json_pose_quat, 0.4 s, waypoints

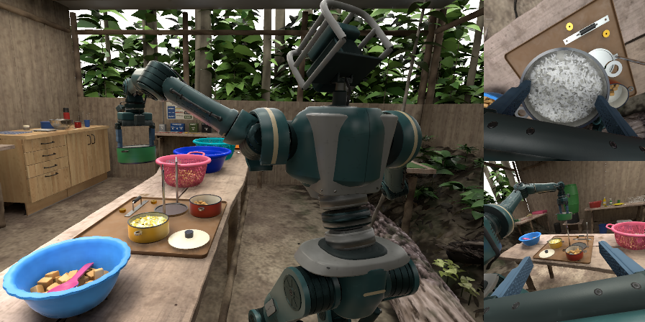R 411 -179 347, 2 100 -7, 100 -1 8, 110. L 421 574 306, -1 1 -100, 48 -87 -1, 108. Base. Camera -646 476 459, 94 -27 -20, -27 -96 2
{"right": {"position": [0.411, -0.179, 0.347], "rotation": [0.458, -0.500, -0.534, -0.505], "gripper": 0.110}, "left": {"position": [0.421, 0.574, 0.306], "rotation": [0.005, -0.968, -0.250, 0.004], "gripper": 0.108}, "base": [0.000, 0.000, 0.000]}

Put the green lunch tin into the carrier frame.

{"right": {"position": [0.411, -0.180, 0.346]}, "left": {"position": [0.477, 0.499, 0.315], "rotation": [0.004, -0.968, -0.250, 0.003], "gripper": 0.110}}
